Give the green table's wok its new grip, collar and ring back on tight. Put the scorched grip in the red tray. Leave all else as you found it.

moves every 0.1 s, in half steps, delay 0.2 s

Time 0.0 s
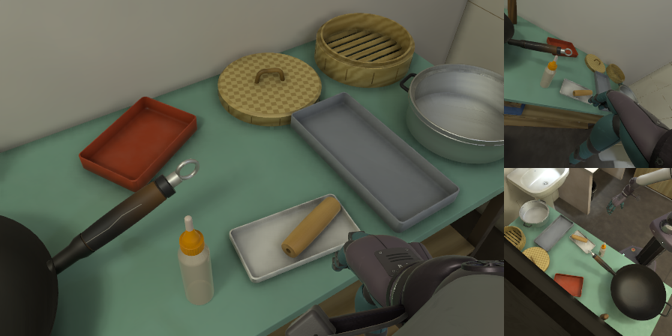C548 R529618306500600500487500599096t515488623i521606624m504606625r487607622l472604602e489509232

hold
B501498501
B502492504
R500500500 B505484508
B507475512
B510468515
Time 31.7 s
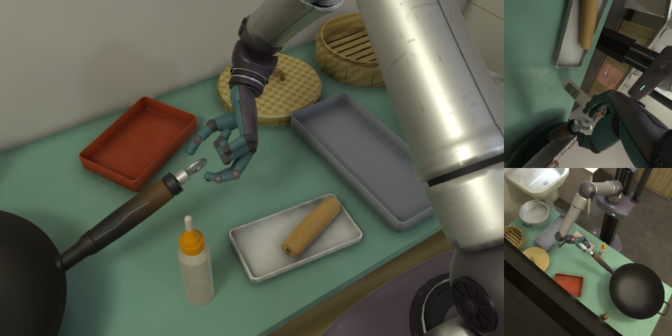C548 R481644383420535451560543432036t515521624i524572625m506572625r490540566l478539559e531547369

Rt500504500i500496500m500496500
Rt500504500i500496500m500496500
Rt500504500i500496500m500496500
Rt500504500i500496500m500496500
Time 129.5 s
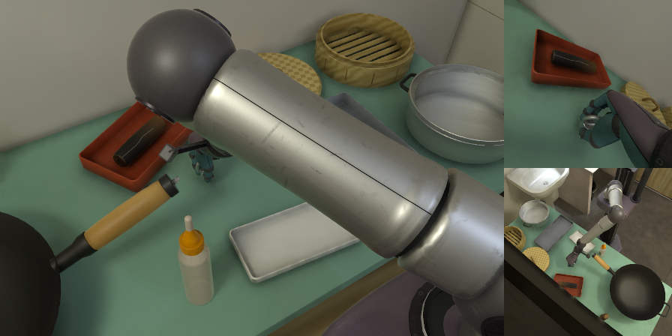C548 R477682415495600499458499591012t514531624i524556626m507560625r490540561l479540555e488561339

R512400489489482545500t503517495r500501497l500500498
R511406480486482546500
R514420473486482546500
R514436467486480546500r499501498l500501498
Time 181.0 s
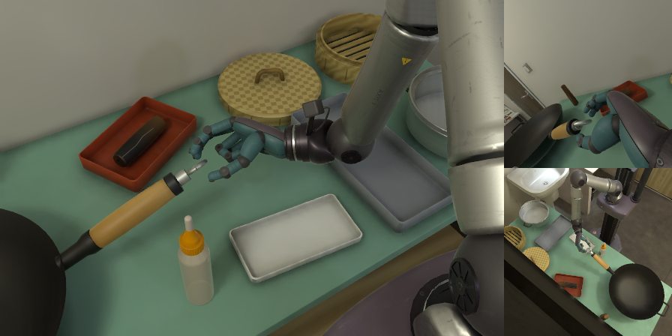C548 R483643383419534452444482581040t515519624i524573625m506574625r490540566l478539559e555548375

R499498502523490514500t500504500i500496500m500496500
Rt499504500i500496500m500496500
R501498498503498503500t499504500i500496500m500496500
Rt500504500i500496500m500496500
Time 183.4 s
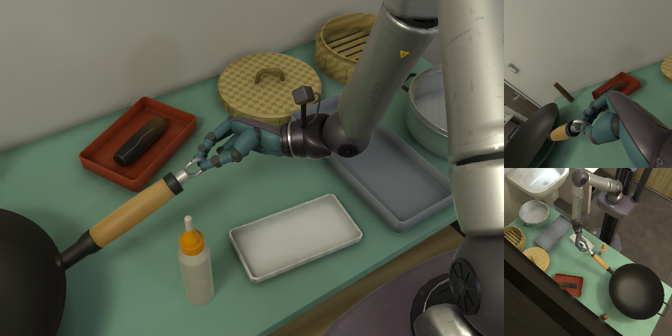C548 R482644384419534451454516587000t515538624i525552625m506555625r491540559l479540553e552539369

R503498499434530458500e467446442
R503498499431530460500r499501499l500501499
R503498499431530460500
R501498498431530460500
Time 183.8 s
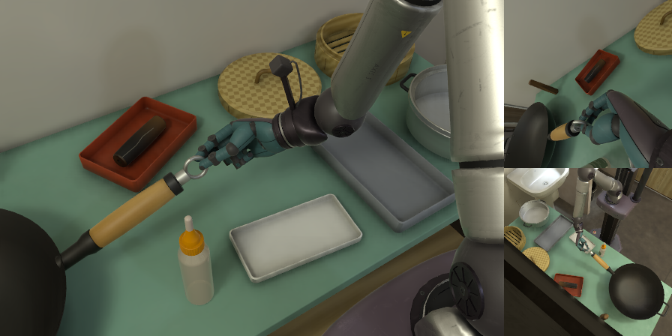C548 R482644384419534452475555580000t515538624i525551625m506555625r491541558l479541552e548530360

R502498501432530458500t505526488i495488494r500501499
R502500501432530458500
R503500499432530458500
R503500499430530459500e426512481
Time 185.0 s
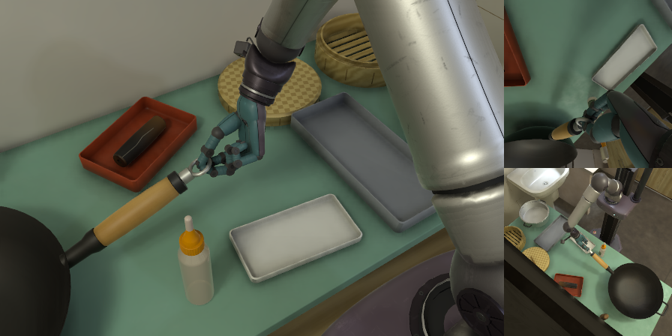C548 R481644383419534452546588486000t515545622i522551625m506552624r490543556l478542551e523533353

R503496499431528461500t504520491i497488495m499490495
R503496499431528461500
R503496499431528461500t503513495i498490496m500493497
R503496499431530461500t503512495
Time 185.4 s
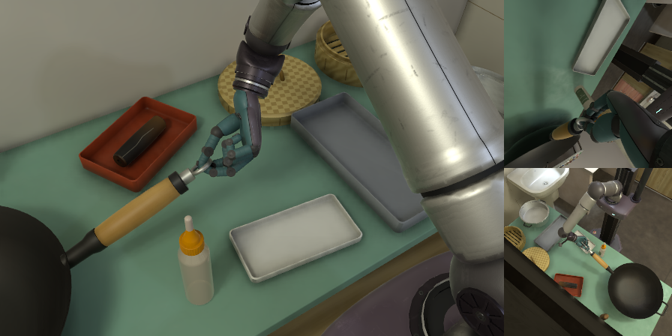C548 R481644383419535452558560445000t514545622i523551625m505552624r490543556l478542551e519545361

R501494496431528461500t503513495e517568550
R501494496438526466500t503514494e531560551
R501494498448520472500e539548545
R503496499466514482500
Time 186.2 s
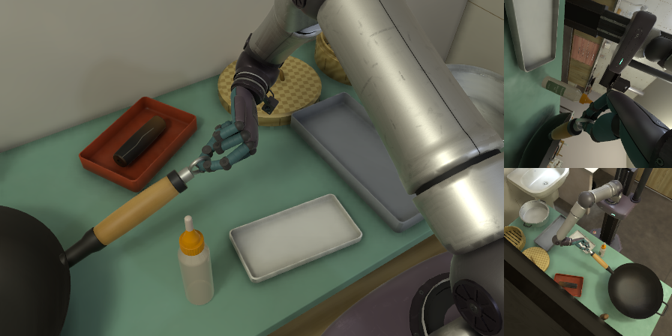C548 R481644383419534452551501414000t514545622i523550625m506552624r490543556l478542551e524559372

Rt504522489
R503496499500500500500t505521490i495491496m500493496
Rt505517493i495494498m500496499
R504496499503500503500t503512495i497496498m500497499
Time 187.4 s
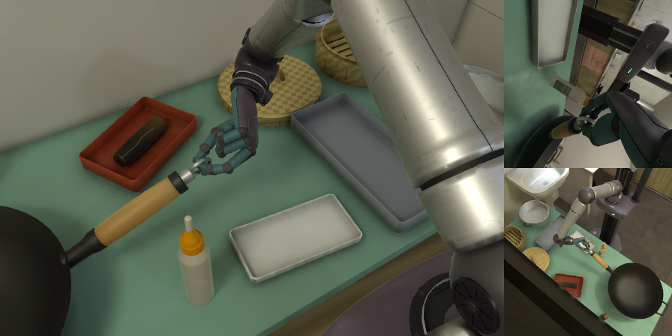C548 R481644383419534452556522420018t514530623i528565625m506562624r490542557l478542552e527553371

R503500499516494508500i497504501m500502500r500499505
R503500499523490512500t500498500i499495502m501492502l500500502
R503500499535484521500i501492503m501490503
R503500499551478530500m500494501r500500501
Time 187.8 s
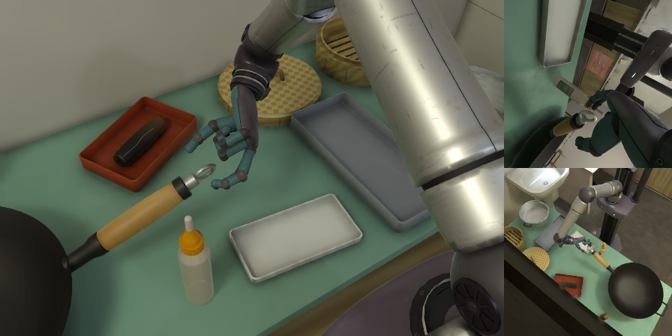C548 R481644383419534452557528423064t515513624i523590623m505593623r490540564l478540556e527552370

R503498499575468545500
R503498499597460557500i500499500m500499500l500499501
R503496499611454566500
R503496499616452567500
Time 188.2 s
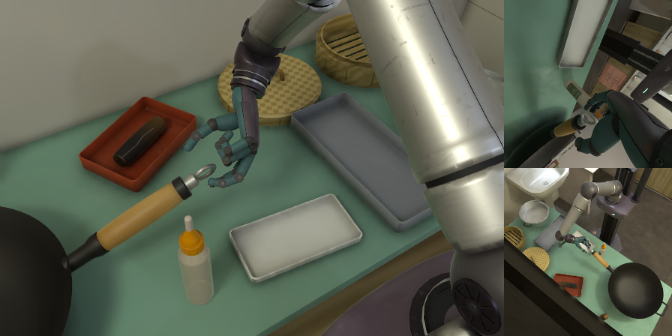C548 R481644383419534452558554439056t515512624i524583626m506582625r490540566l478540558e528545366

R504498499616452567500
R504498499614452562500l501500500
R506500500603458557500
R506500500593462549500
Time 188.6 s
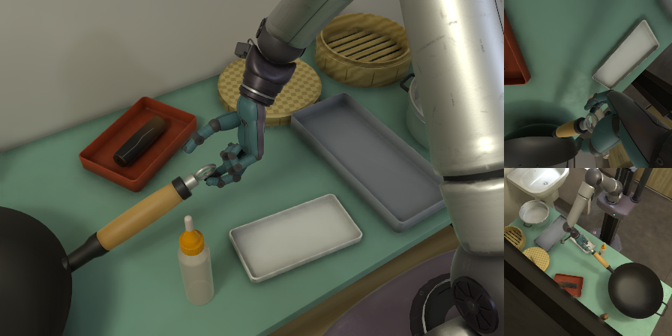C548 R481644383418532452538593497055t515512624i524582625m506582625r490540566l478539559e537530357

R506500500586466546500
R505500498578470544500
R505500498571472539500
R504498499567474538500
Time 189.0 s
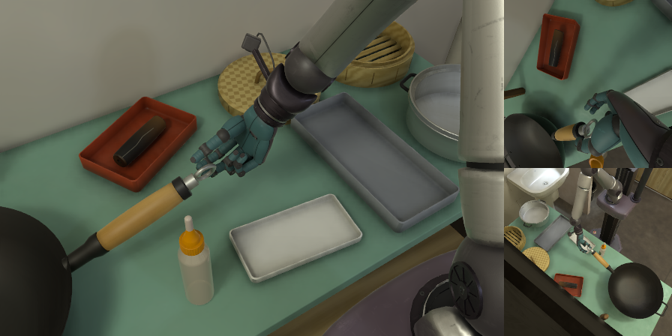C548 R481644383419533451501583555055t515512624i524582625m506582625r490540566l479539559e561530362

R502494501562476536500
R503492503545482528500
R502490505
R501494503514496507500
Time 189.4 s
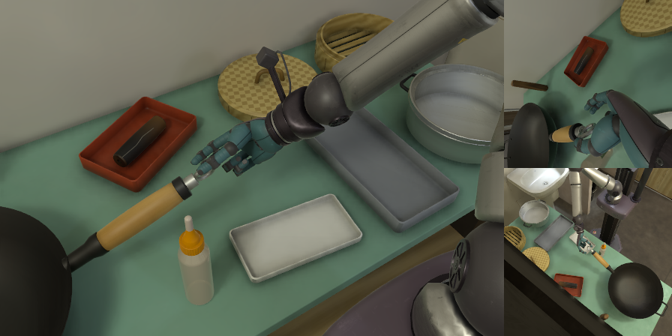C548 R481645382420534451479561576057t515510624i524582625m506582625r490540566l479539559e586546369

Rt500502500
hold
hold
hold
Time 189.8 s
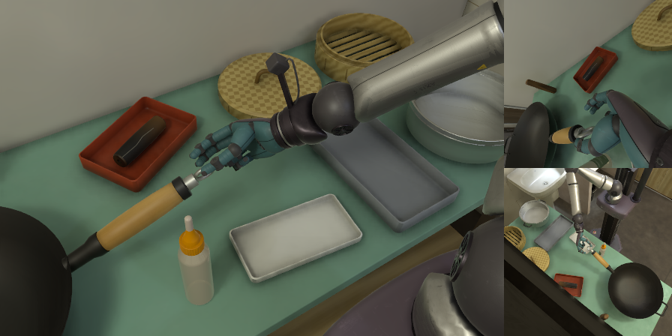C548 R481644383419534452472549582056t515511624i524582625m506582625r490540566l479539559e598558371

hold
hold
Rt500502500e481478500
Re458456498
Rt501503501e434432496
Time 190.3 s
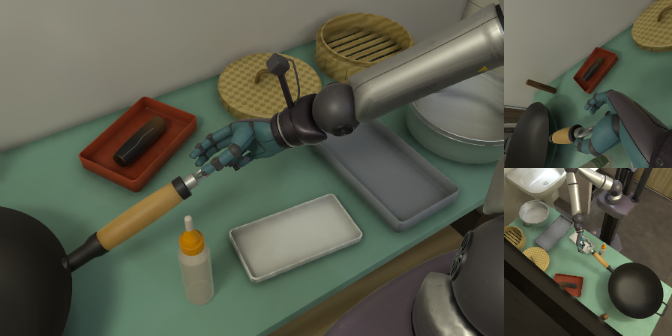C548 R481644383419534452472549582056t515511624i524582625m506582625r490540566l479539559e598558371

Re415424494
Re400422491
Rt500502500e393424486
Re388430483
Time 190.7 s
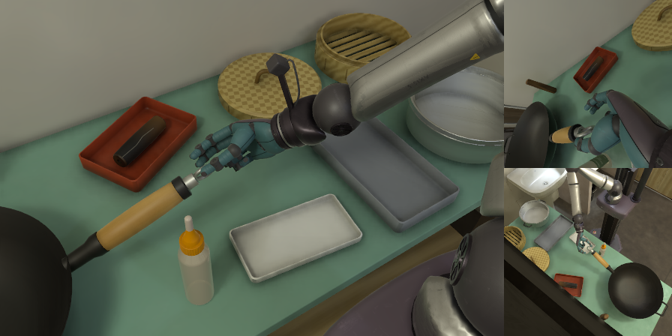C548 R482644383420534451471549582055t515512625i524582625m506582625r490540566l479539559e590550370

Rt500501499e384438479
Re385448477
Re410464480
hold
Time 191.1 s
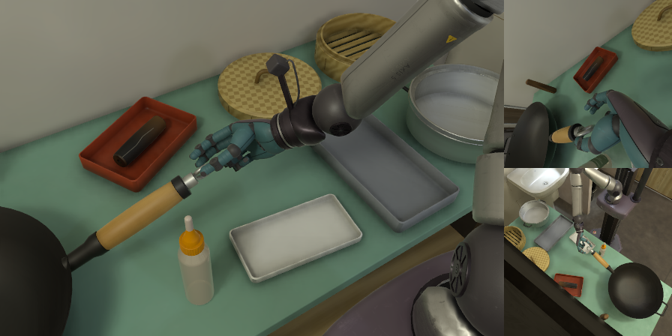C548 R481644383419534452471549582054t515513625i524582625m506582625r490540566l479539559e573539368

Rt499500500
Rt500501500
Rt500499500
R501498498
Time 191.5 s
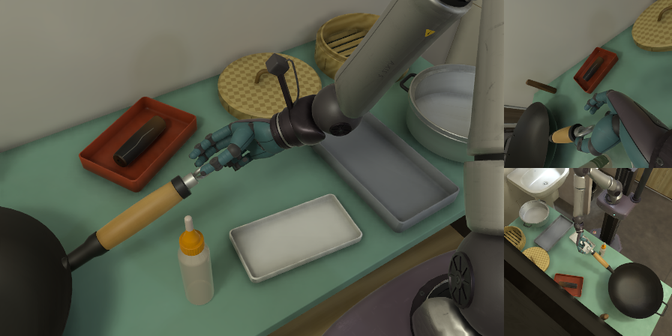C548 R481644383419534452472549582054t515512624i524582625m506582625r490540566l479539559e562534365

hold
Rt500505500i500495500m500495500
R501498498498500499500
R503500497498502499500t500505500i500495500m500495500
R510502491501504503500t500499500i500495500m500495500
R518506483507504504500i500495500m500495500
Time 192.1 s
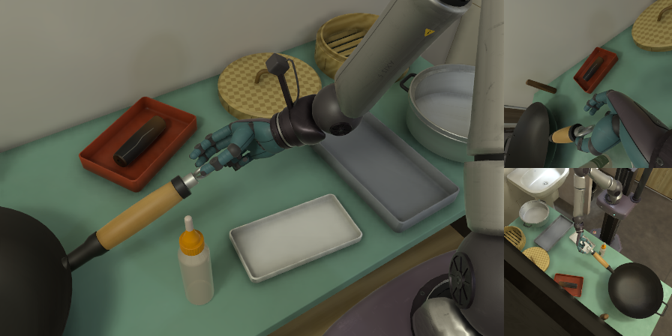C548 R481644383419534452472550582048t515514624i524578625m506578625r490540566l479539559e562534365

R518506483516500510500i500495500m500495500
R513504487525492515500i500495500m500495500
R506502494542482525500i500495500m500495500
R501500498560476533500i500495500m500495500
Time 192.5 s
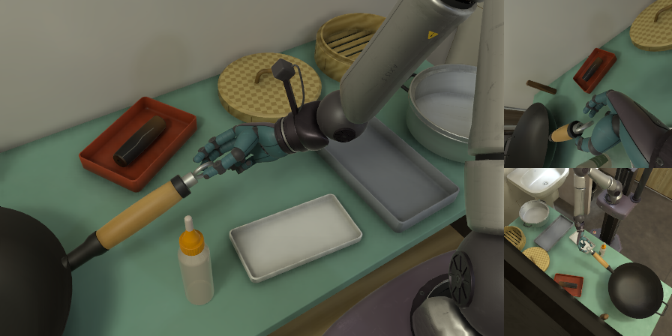C548 R483644381418534454471545584043t515513624i524572625m506572625r490540566l479539559e564536367

R500498500572470542500i500495500m500495500
R500496500576470543500i500495500m500495500
R503498499569472539500i500495500m500495500
R503498499557478532500i500495500m500495500
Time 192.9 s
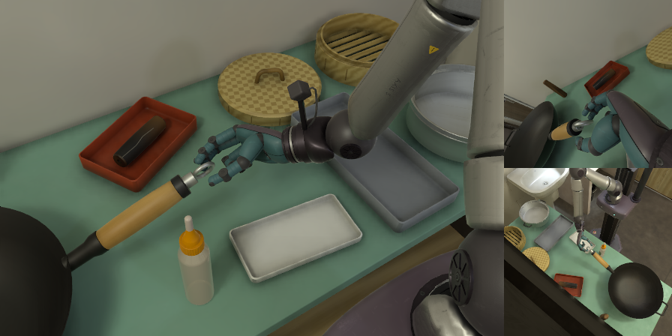C548 R483645381418534453457517588038t515513624i524566625m506566625r490540566l479539559e567543372

R501498498539486522500i500495500m500495500
R501498498523492514500i500494500m500495500
Ri500494500m500495500
Ri500494500m500495500
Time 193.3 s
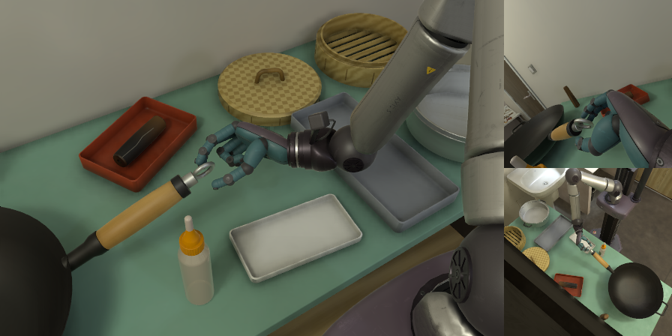C548 R483644381418534454445478581031t515513624i524559626m506559625r490540566l479539559e570554378

Ri500494500m500495500
Rt500505500i500498500m500499500
Rt501513499i499496498m500497498r500500499
Rt501522496i498493496m499493495r500500497l500500498
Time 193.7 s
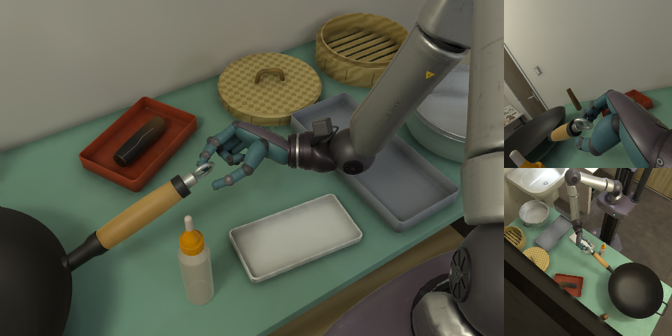C548 R483644381418534454445474580025t515513624i524552626m506554626r490540566l479539559e570555378

Rt502528493i497489494m499488493
R503500499498500499500t502522493i497491495r500500497l501500497
R503500499487504494500t502516495i497491497m499490496r500500497
R503500499474510485500m499489496l501501498
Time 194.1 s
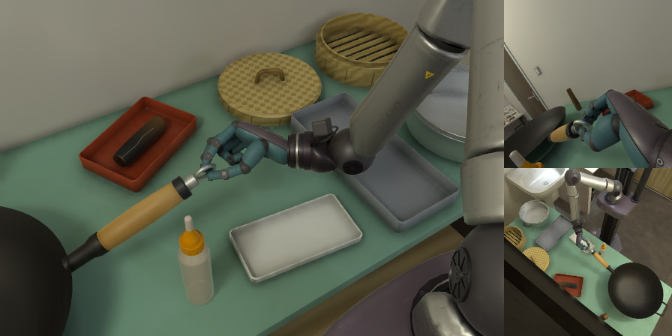C548 R483644381418534454445474580000t516534621i522545622m506548622r490540564l479539558e570555378

R503500499458516475500t502516495i498489497m498489496r500500497l500500498
R503500497447522469500t503518493i500489495m497488495l500500498
R503500497441526467500t503519493r500500497l500500498
R503502497438526464500t504519493i497491496m498489494l500501498
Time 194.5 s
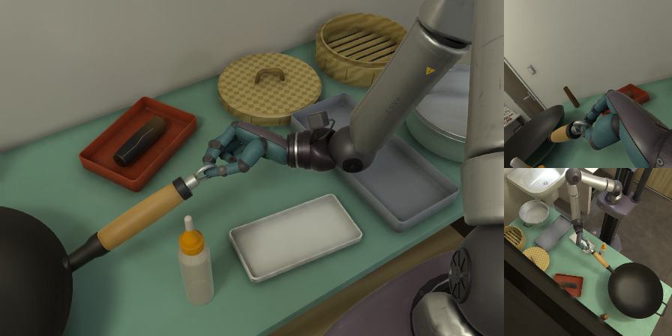C548 R483644381418533453448491585000t514536621i521544623m506545623r491540560l479540555e569549375

R505500498436526463500t504521493r499501498l500501498
R504500499436526463500
R505500498436528463500i498490495m498489493l500501499
R504500499438526464500t505521492r500501499
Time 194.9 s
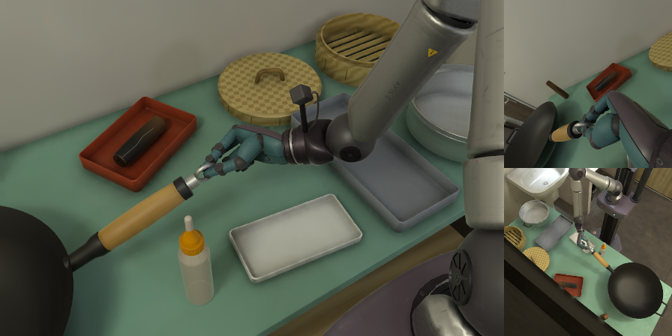C548 R483645381418533454462529588000t514536622i521544623m506544624r490540558l479541552e565539369

R504500499449522470500
R504498501462516476500
R504498501472512482500m498488492r500502499
R504498501475510485500
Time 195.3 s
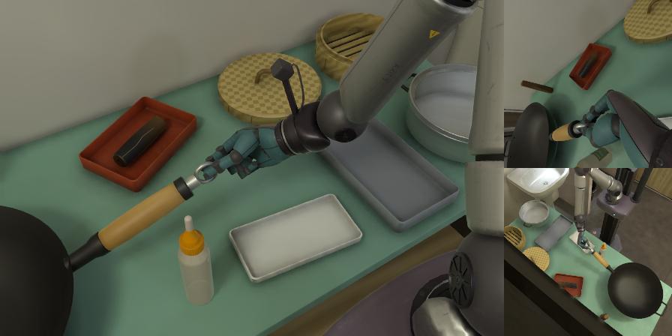C548 R483645380418533454479558579000t513537622i521543623m506544624r490541557l478541551e562533364

R503500499477510486500
R503498499505498504500e503504503
Re510508508
hold
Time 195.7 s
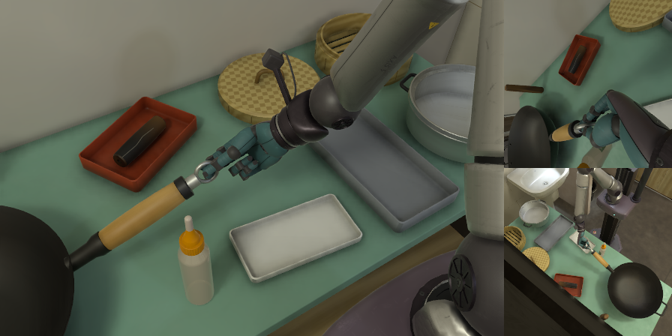C548 R483645381418534455491571570000t512537622i521543623m506545624r490543556l478541551e559529361

Rt507521491m498489493
hold
hold
R503500499491502495500i497490495
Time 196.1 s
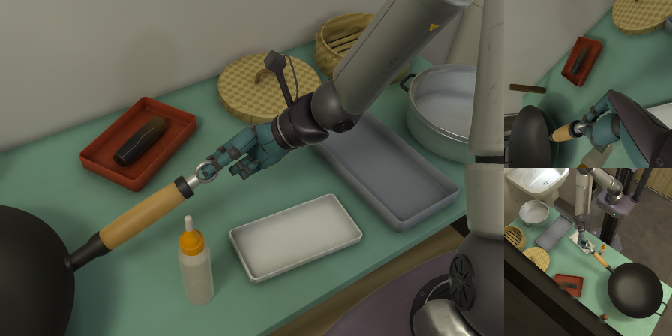C548 R483645381417533455486566574000t513537622i521543623m506544624r490543556l478541551e561531362

R503500499484506490500t506520492
R503500499477510486500
R503500499475510485500t506521491
R503500499479508488500t507521491
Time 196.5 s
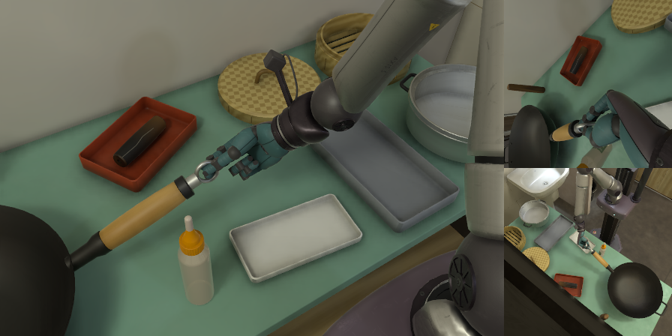C548 R483645381418533454488568572000t514537622i523543623m506544624r490543556l478541551e560530361

R503498499507498504500i496492496e507504504
hold
hold
hold
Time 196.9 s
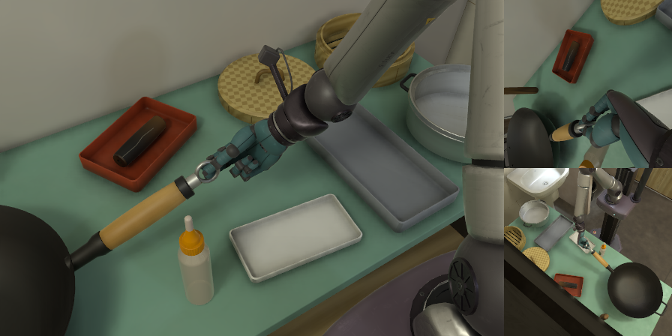C548 R483645381418534454494575566000t513537622i523542623m506544624r490543556l478541551e557528359

hold
R501498496520490511500t504512496i497495498m499494497
R501498496539482522500t500501500i500499500m500499500
R501498498557476532500t500498500i500501501m500502500
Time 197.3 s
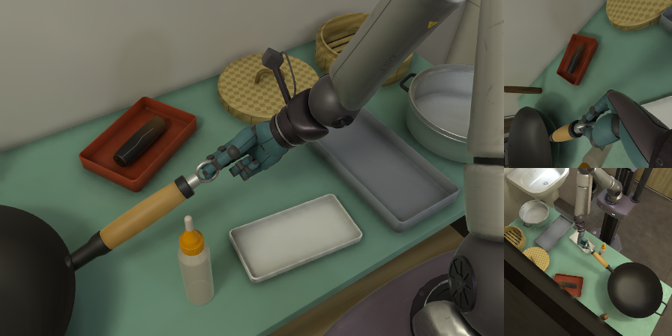C548 R484645381417534455490570570000t514537622i523542623m506544624r490543556l478541551e559529361

R500498500568474536500t499497500i501504501m500504500
R503498499564476535500t500492500i501511501m500512500r500499502l500499502
R503500497554482527500t500479501i502533501m502527501r500498504
R506500496538488519500t501469501i499545499m501534501r500499503l500498505
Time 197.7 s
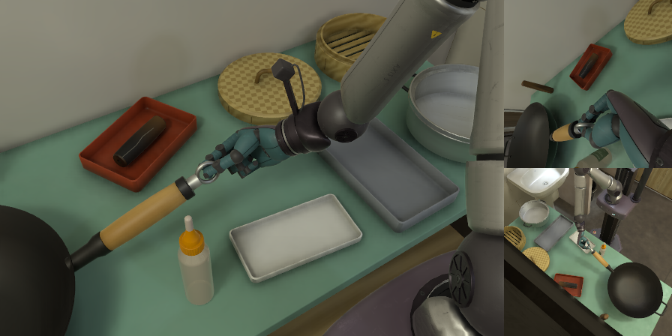C548 R483645381418533454473549583000t514534623i524545624m507546624r490543556l478541551e564535366

R504498495525492513500t501477501i499530500m499526501r500499506l500499503
R504498495514494509500t501490500i498513500m498517500
Rt501500500r500499505l501500502
R501500496504498501500t500502500r500500502
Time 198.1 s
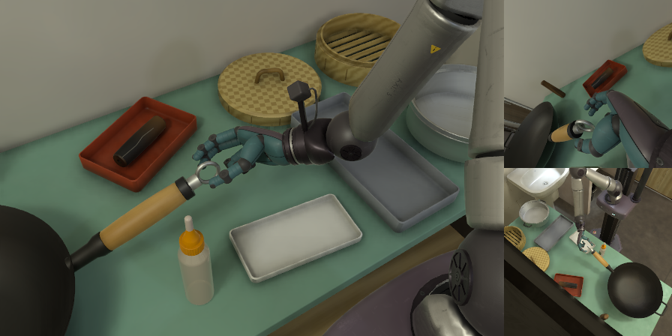C548 R484645380417534455461524589061t515507624i524586624m508580626r490541560l478539556e567541370

R501498498504498501500r500500502
R511494504l500500502
R524490510
R536484519
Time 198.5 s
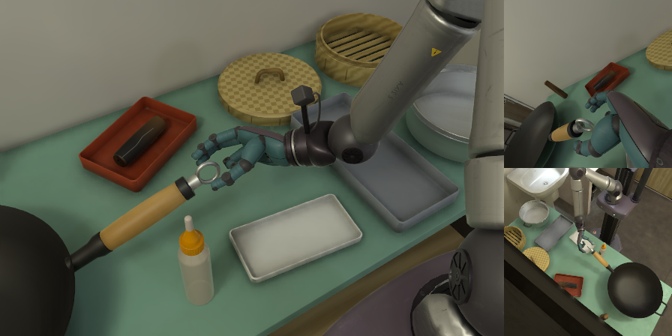C548 R484645380418534455459520589065t515506624i524587625m506587625r490540565l479539557e567542371

R542482521l500500501
R547474524496502499500
R550464526489504494500
R554450527482506490500
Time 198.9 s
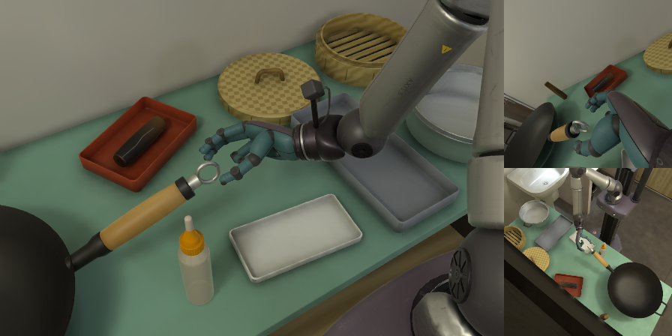C548 R488643382418534455459519589065t515507624i524587625m506587625r490540566l479539559e570540369

R558436528477510486500
R561428532474512485500
R561426532472512484500
R548442525477510486500
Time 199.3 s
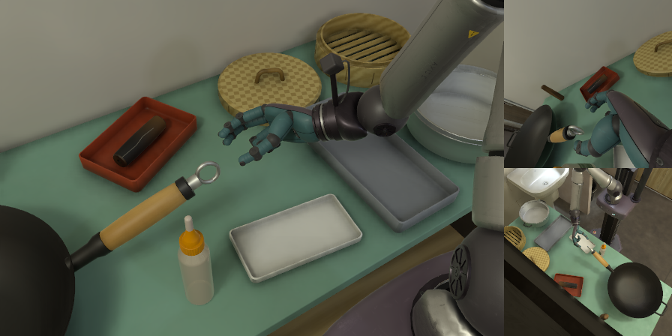C548 R497635387418534455463529588065t515507624i524587625m506587625r490540566l478539560e571529359

hold
hold
R504494499496500499500
hold
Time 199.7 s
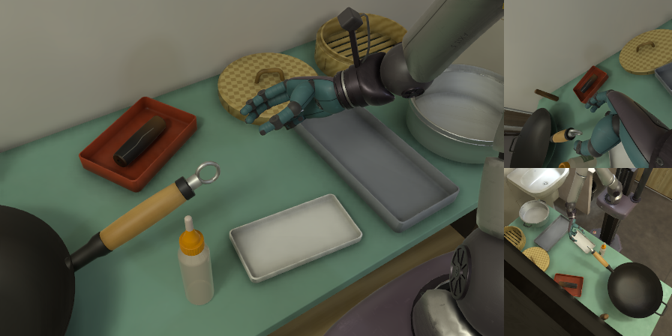C548 R504627391418535455470541586065t515507624i524587625m506587625r490540566l478539560e570522351

hold
R501498498
hold
hold
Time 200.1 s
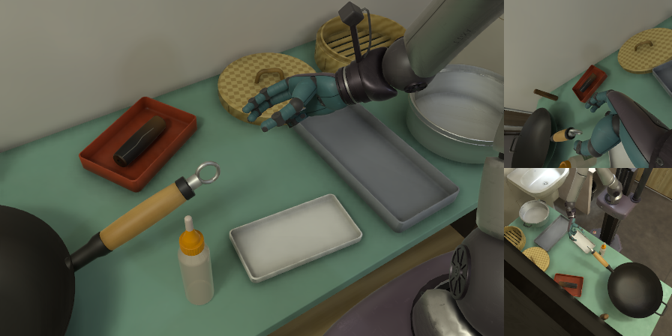C548 R505626391418534454470543585065t515507624i524587625m506587625r490540566l478539560e570522351

hold
hold
hold
hold
